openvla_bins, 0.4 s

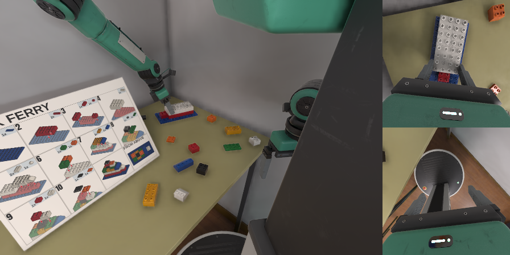R 248 115 514, -1 83 56, 99 -6 10, 110. L -105 -91 924, 32 68 65, 43 51 -75, 62. Base. Camera 491, 1 -83 -56

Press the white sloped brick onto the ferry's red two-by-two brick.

128 128 128 128 128 128 255 128 124 126 127 128 128 173 128 128 128
